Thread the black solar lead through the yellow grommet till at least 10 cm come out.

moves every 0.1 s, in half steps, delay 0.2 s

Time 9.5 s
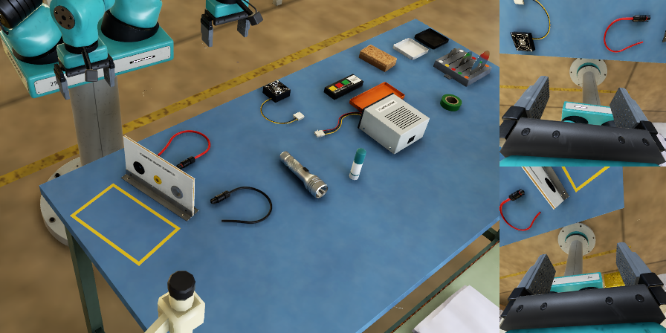C545 R424707511500600500416500445094 L500702567500600500417500445094

hold
R503502497500496497500 L500504494500504500500
R504504493500490497496 L503510486500510500493
R510508487500482494500 L506520473500520500500
R514512483500474489500 L508530460500528500495
R516516477500470486500 L509538450500534500500
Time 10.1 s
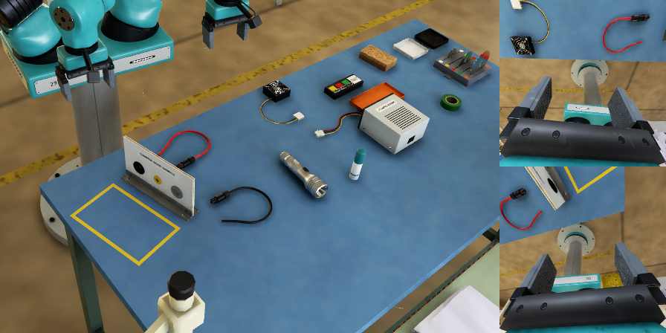C545 R425707510502600500419501441090 L500704565499600500414500449087

R519516477501468484495 L510538449500538500495
R519516477501466484500 L512540447500538500500
R516514477500466486497 L510538449499538499495
R518514476500464486500 L509540447499538499500
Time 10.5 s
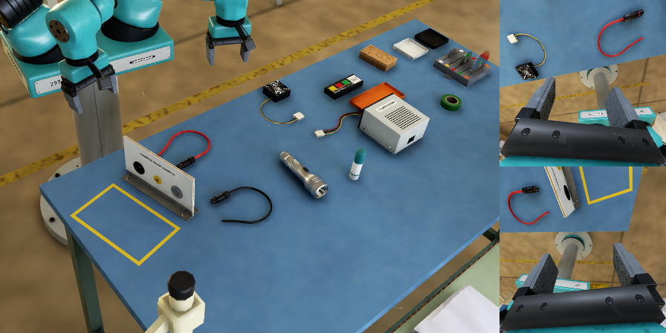C545 R429711505512599502436510424085 L502712554499600501404499474077

R519516477501464484500 L509540447500538500495
R519516477501466484500 L509540447500538500500
R518514478500466486495 L510538449500538500495
R518514478500466486500 L510538449500536500500
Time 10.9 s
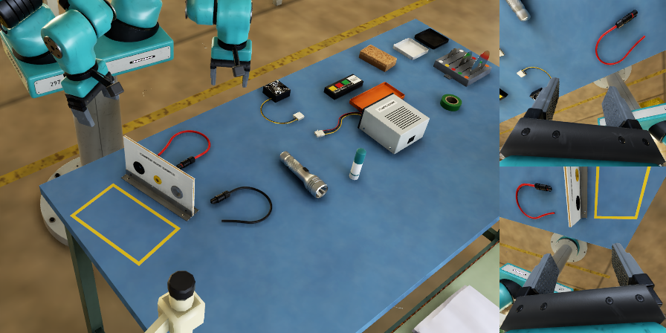C545 R432714500522597508460516410082 L504720543500600501400500503067

R518516478500466486497 L510538449499536499494
R518516478500466486500 L510538449499538499500
R516514477503466486500 L510538446500538500495
R516514477503466486500 L510540446500538500500
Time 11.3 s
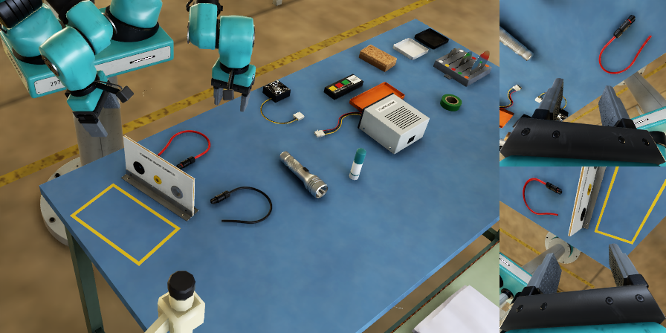C545 R437717495529595514487519403074 L507729531500600500405500531056

R518516478501466484495 L510540446499538499495
R516516477500466486500 L510540449499538499500
R516514477500466486497 L510540449500536500495
R517514480501464484500 L510540449500538500500
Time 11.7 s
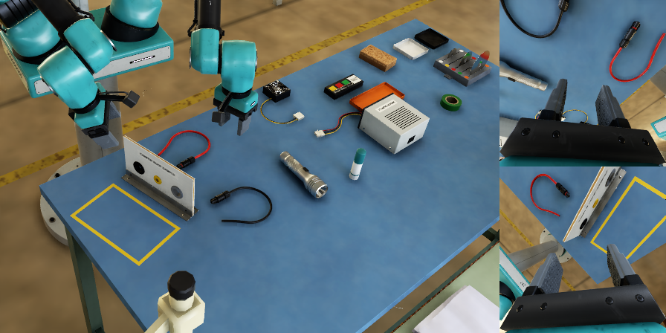C545 R440721490535591524514520403069 L509737520500600500418500557046

R515516478501466484497 L509538447500538500493
R516516477500466486500 L509540447500536500500
R518516478500466486500 L509546447497538500500
R515514481501468484500 L509558459497532500500
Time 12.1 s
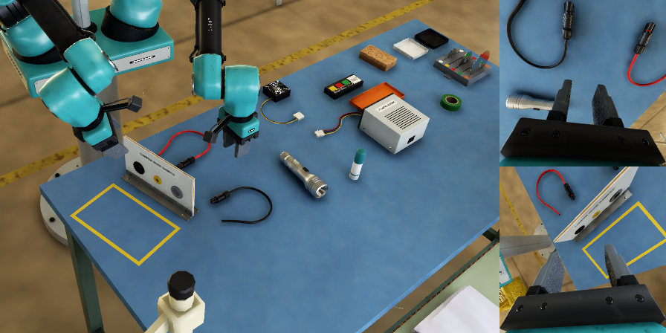C545 R444724485537587534541517410063 L511746508500600501437499578034

R512514481501468487497 L508572472500520500500
R511512483500474489500 L504572484500510500500
R510508487500482492500 L500556494
R506504494501490496500 L499530499
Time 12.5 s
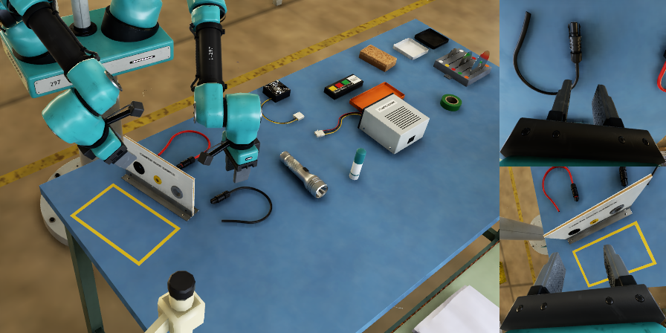C545 R447727481536583543564512424060 L513760500499600500454499589034

R501502499 L500512500
R500500500500500500500
hold
L500500500500500500496
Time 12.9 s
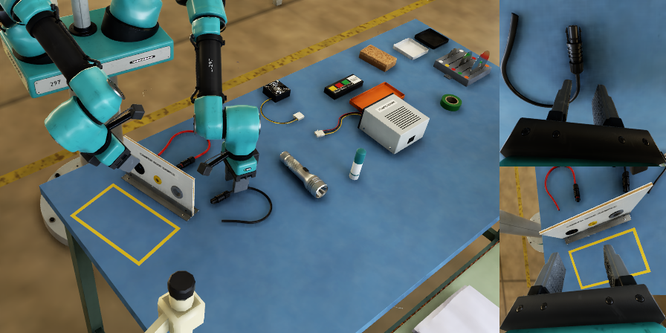C545 R448728480536581546569510428060 L513766500500600500455500589034

L501502499500498500500
L503506497500492500493
L504508496500488500500
L504508496501486499500
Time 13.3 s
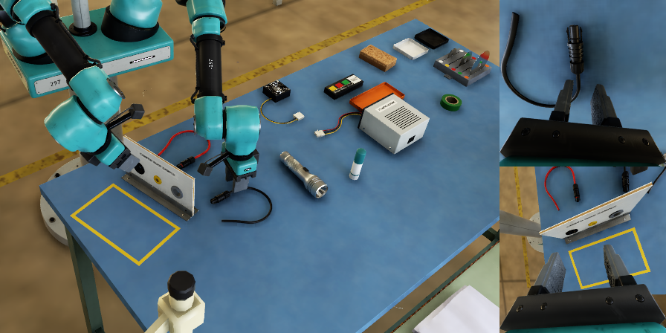C545 R448728480536581546568510428060 L513766500500600500454500589025

L504510496501486499500
L503510497499490499500
L501510499
L500510500500498500500
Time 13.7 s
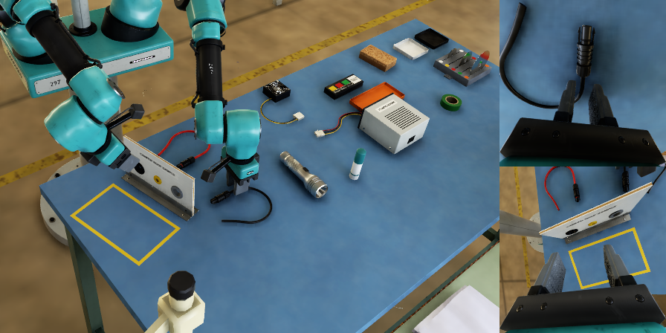C545 R448728480536581546568510428060 L514768499500600500445500584023

L500512500
L501512499
L501512499
L500512500
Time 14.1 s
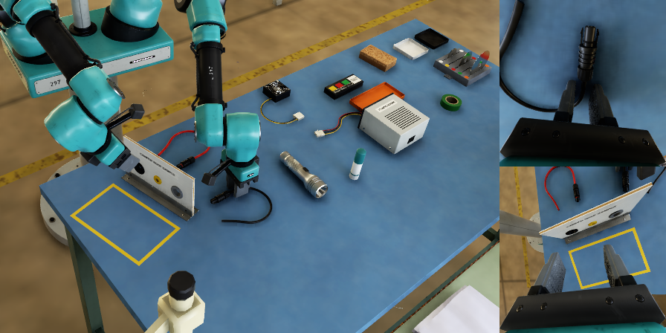C545 R448728480536581546568510428060 L514770499500600500444500583023

L500500500
hold
hold
hold
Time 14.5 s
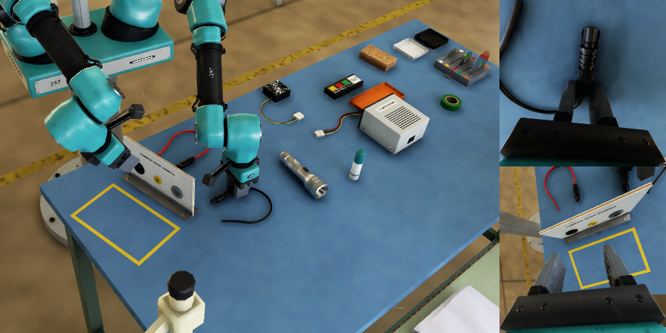C545 R448728480536581546568510428060 L514771499500600500444500583023

hold
hold
L500500500500500500489
hold
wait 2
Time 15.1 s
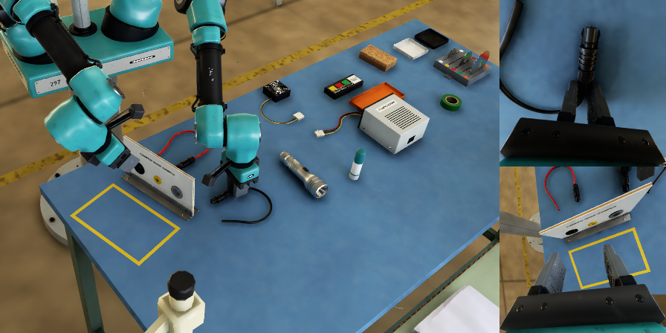C545 R448728480536581546568510428060 L514771499500600500444500583014

L500502500500500500487
hold
hold
hold
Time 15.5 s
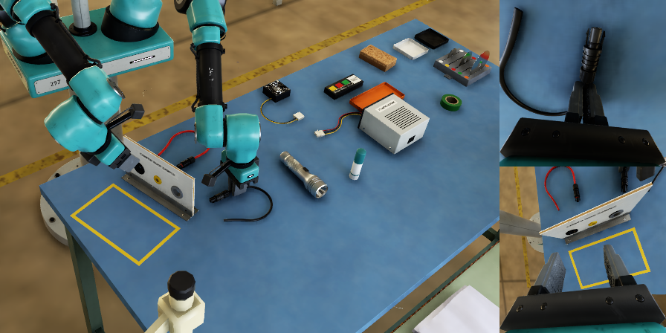C545 R448728480536581546568510428060 L514771499500600500444500583005

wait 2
L496484507500496500500
L492468517500490500500
L484458531500480500500
L476462546500470500500
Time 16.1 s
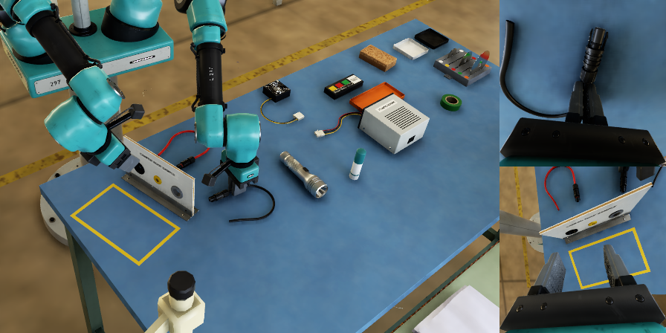C545 R448728480536581546568510428060 L514770499500600500443500582005

L471476553500466500500
L471496553500466500500
L474514547500470500500
L478526540499476501500
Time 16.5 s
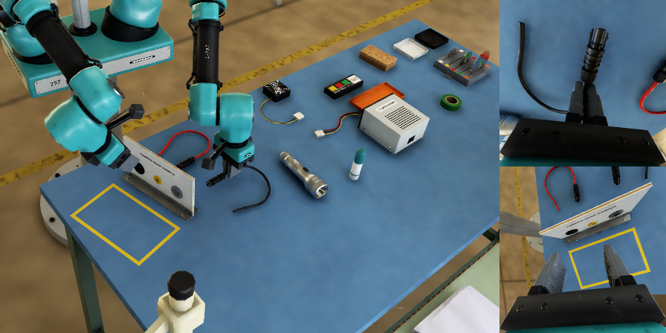C545 R448728480536581546568510428060 L509762508501600500428501569005

L488534527500488503500
L495534514501496501500
L497522506
hold
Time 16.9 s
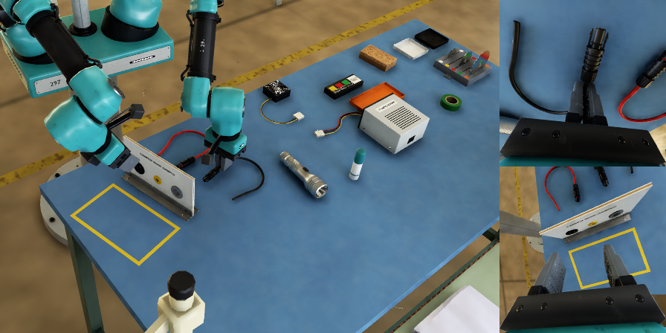C545 R448728480536581546568510428060 L504767517500600499417500556005

hold
hold
L500500500500500500525
hold
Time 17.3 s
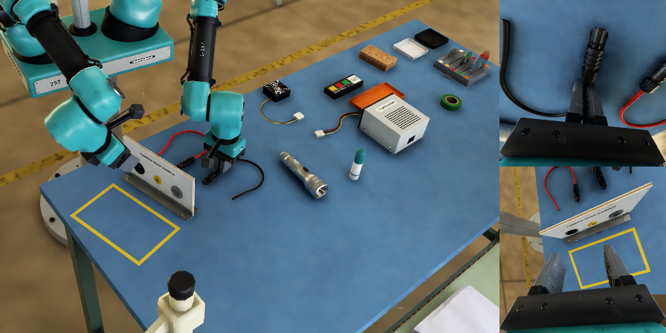C545 R448728480536581546568510428060 L504770518500600500417500555005

hold
hold
hold
hold
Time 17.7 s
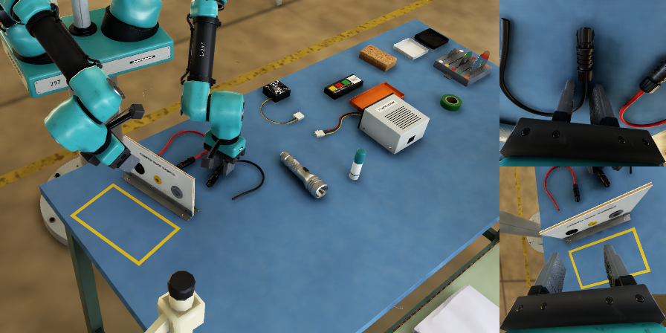C545 R448728480536581546568510428060 L504770518500600500417500555030

L500498500500500500503
L500484500
L503466497500502500505
L518452487497504500500
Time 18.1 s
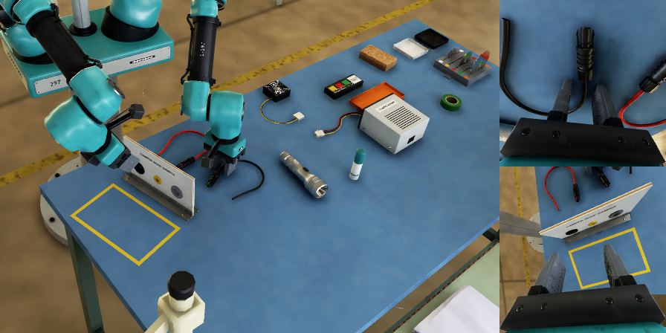C545 R448728480536581546568510428060 L504770518500600500417500555033

L540450475496508502500
L564468462494514506500
L580490452494518506500
L578510453494518506500
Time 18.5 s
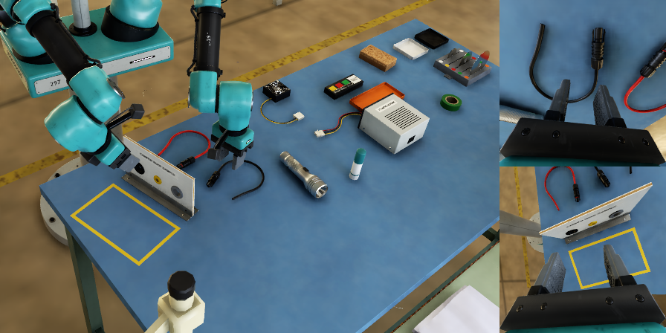C545 R448728480536581546568510428060 L510760514499600498419500559038

L566522460493516504500
L539532477
L513532490
L501520499
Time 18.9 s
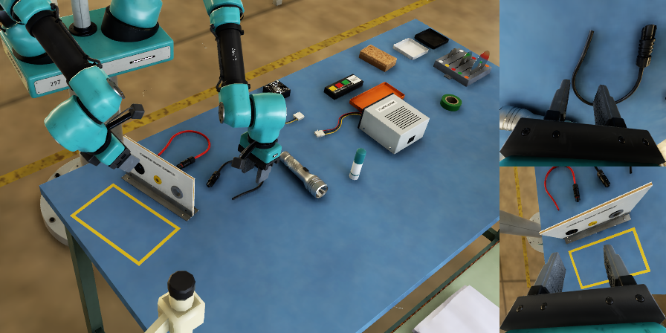C545 R448728480536582545568510428060 L526762505494600494427500569038

L500508500500500500500
hold
L499500501
hold
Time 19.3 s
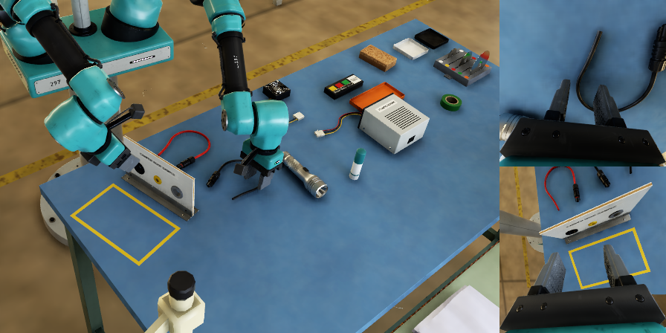C545 R448728480536581546568510428060 L526766504494600494427500569038

L500500500
L501502499500500500487
L501504499
L501508496500502500500
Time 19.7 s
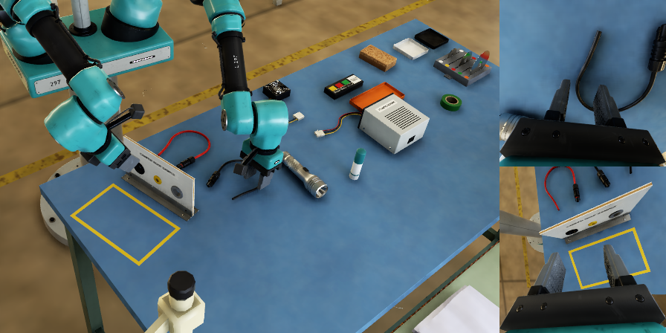C545 R448728480536581546568510428060 L526766504494600494427500569037

L503510494500502500497
L501510496
L501510499
L501512499
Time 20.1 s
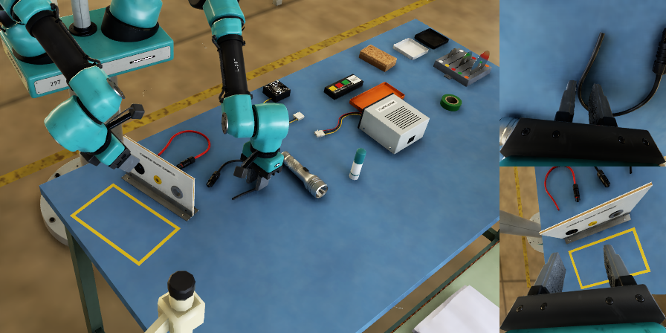C545 R448728480536581546568510428060 L527768503494600494428500569022

L501512499
L499512499
L500512500
L500500500
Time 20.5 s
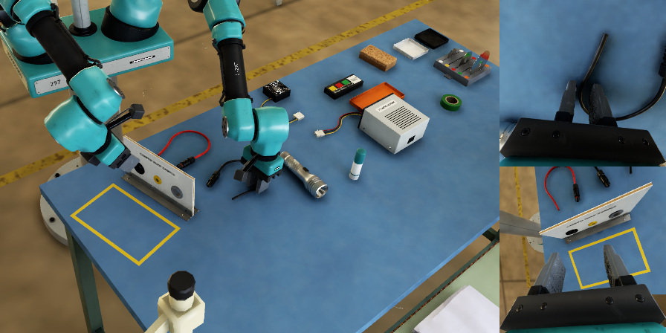C545 R448728480536581546568510428060 L527770503494600494428500569022

hold
hold
hold
hold
hold
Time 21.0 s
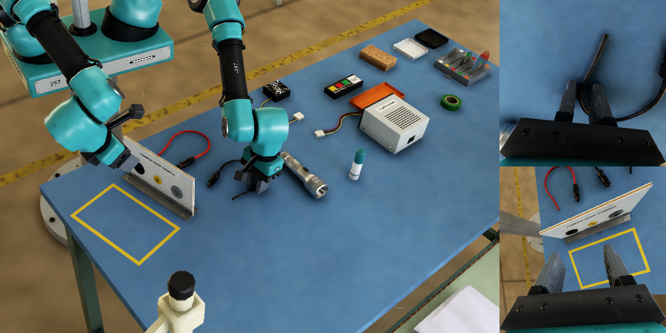C545 R448728480536581546568510428060 L527770503494600494428500569022

L500500500500500500491
hold
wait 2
L500502500500502500487
hold
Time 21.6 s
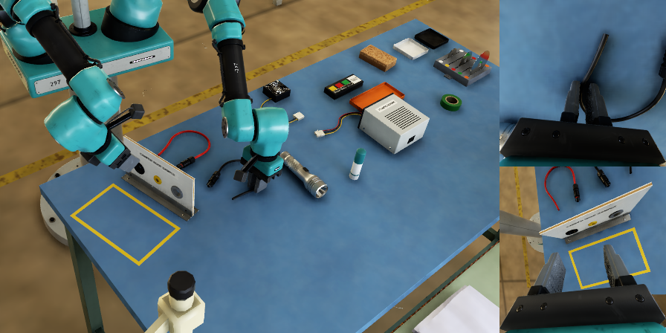C545 R448728480536581546568510428060 L527770503494600494428500569013

hold
hold
hold
hold
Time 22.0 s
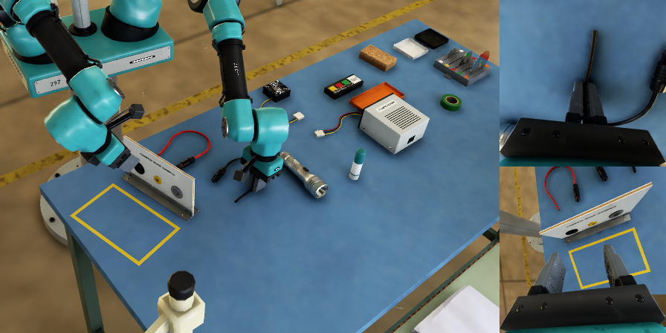C545 R448728480536581546568510428060 L527770503494600494429500570005

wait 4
R504514498500494497496 L497488500500498500500
R508530494500488494489 L493470502
R513550493500482492500 L489446503499496501500
R517560491500476489481 L483432506499494501500
R518570490500472489500 L475420509500492500500
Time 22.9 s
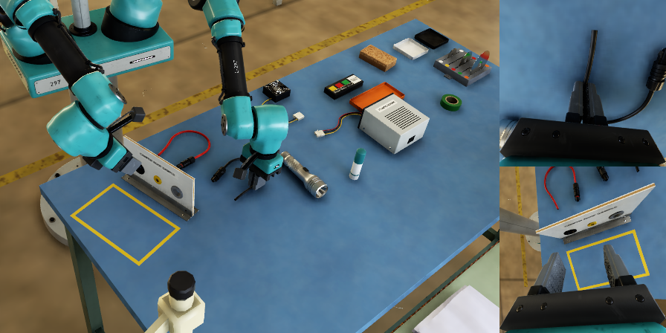C545 R449731479535581547572509431060 L526767503494600494428500569005

R518566490500474489478 L466416512500490500500
R515550493501480490500 L455422515499490501500
R510532496500488494500 L442432520499490501500
R504518496500494497500 L438446521500490503500
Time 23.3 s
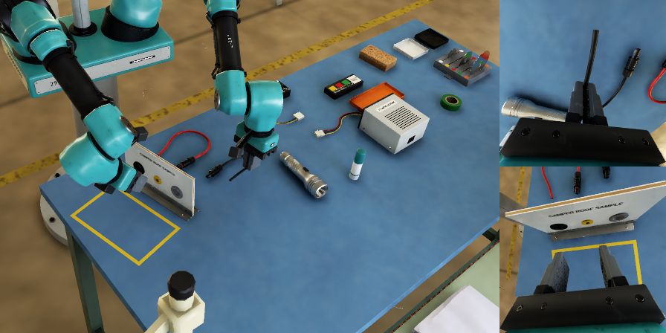C545 R453745477532578554584502446044 L520751505494600493424501565005

L441460521500492503500
L454474517500494500500
L468480511500496500500
L487492505
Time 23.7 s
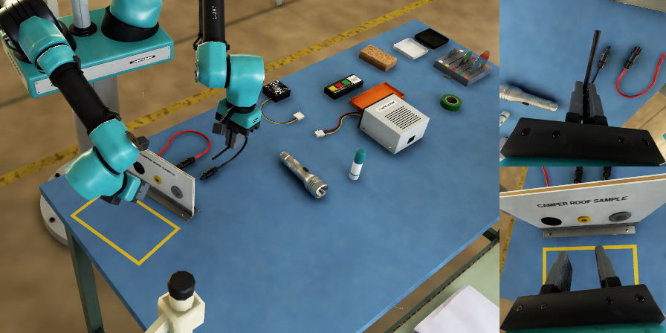C545 R454749476531577556587500452038 L508739509494599491419500559005

L494496500
hold
L500500500
hold
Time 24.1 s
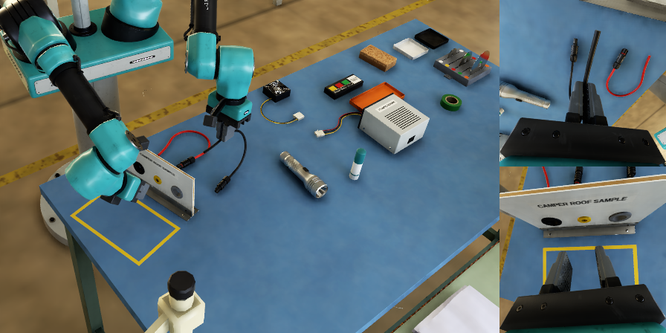C545 R454749476531577556587500451038 L504736511494599491418500558005

hold
hold
hold
hold
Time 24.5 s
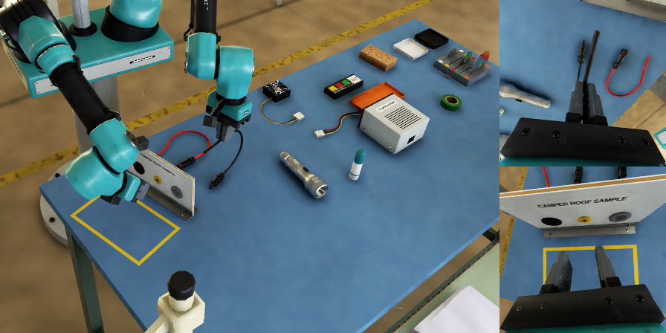C545 R454749476531577556587500451038 L504736511494599491418500558005

hold
R506514508 L486506506
R512530514 L469512512499500501500
R517544519 L454516517496502502500
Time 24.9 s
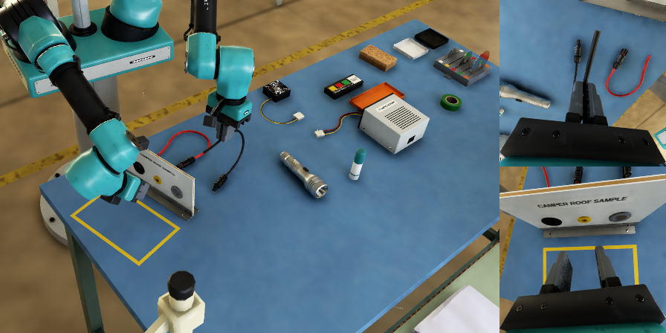C545 R454749476531577556587500451038 L504736511494599491418500558005

R519548521 L442524522
R517538522 L440536520499502501500
R516524521 L444548510499504501500
R516510521 L456558500499502501500
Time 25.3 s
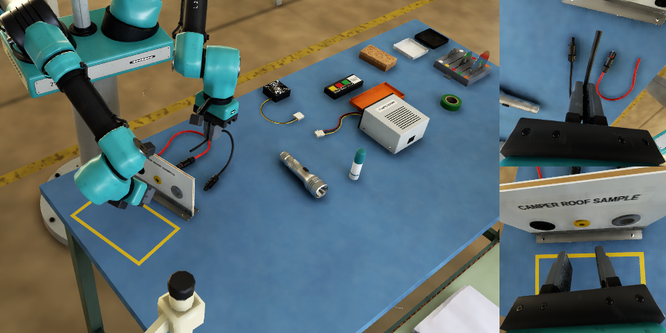C545 R457758480531577556587500451038 L494740514493599490419501558005

R515504519 L467562491
R509500511 L474552486
L478536482
L483520481
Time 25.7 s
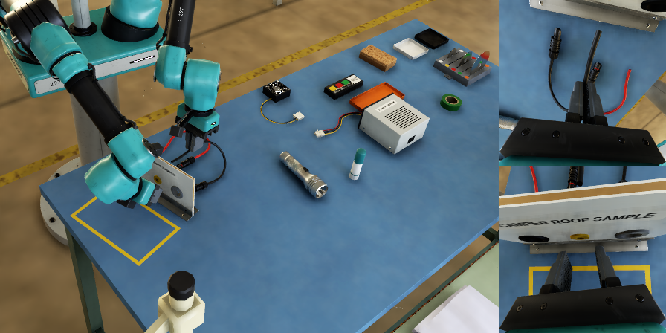C545 R461761485531577556587500451038 L484752514492599489420500559005

L485510481
L491504489
L496502496
hold
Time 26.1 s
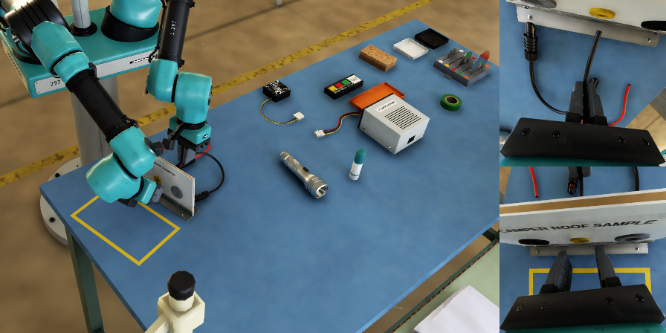C545 R461761485531577556587500451038 L480757510492599489420500559005

hold
hold
hold
L501502499
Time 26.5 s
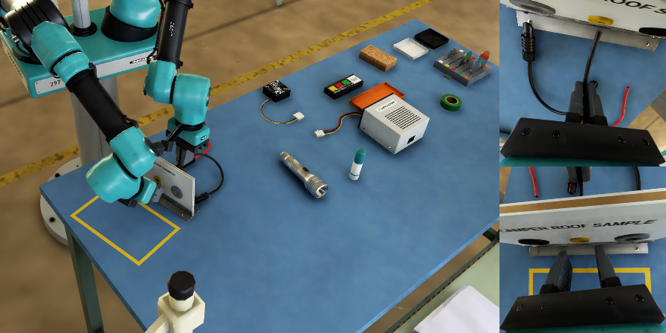C545 R461761485531577556587500451038 L480758510492599489420500559005

L500504494
L496504493
L494500492
L494500492
L494500492
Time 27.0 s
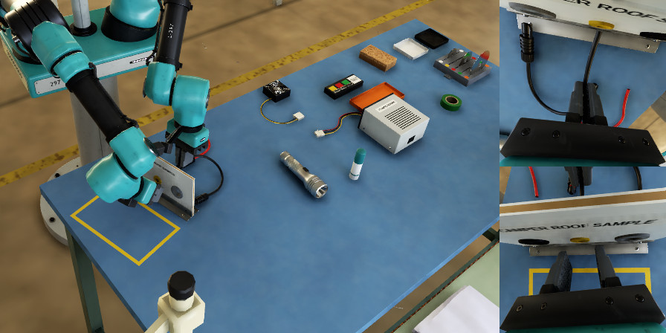C545 R461761485531577556587500451038 L479758509492599489420500559005

L493500490499500501500
L493502490497500503500
L493502490497500503500
L493500490497500503500
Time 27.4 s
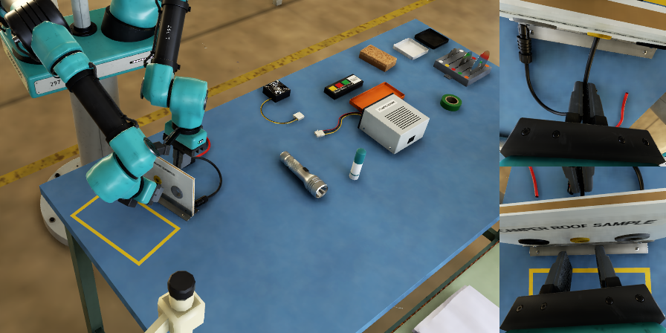C545 R461761485531577556587500451038 L478758507491599488420500559005

L491500489497500503500
L491502489494500503500
L493502490494500503500
L493502490496500504500
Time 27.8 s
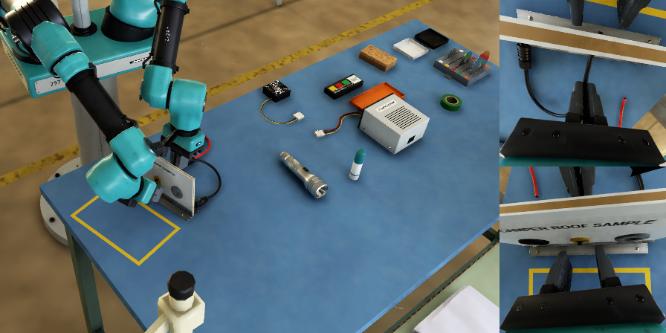C545 R461761485531577556587500451038 L476759504489598486419500559005

L493502490496500504500
L493500490494500503500
L493500490494500503500
L493502490496500504500
